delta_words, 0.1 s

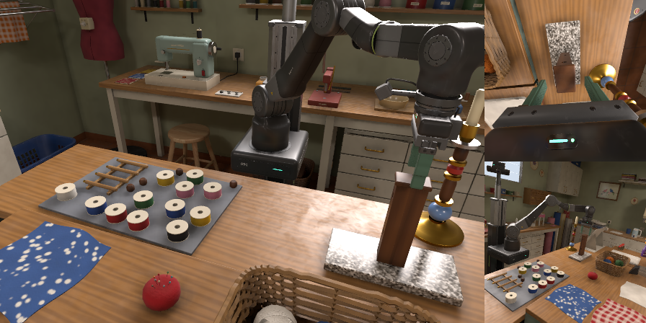R 332 318 544, 0 100 0, 36 0 93, 76. Base. Camera 570, 0 48 88, 100 0 0

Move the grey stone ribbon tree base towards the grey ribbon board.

R right 1 down 25 near 1
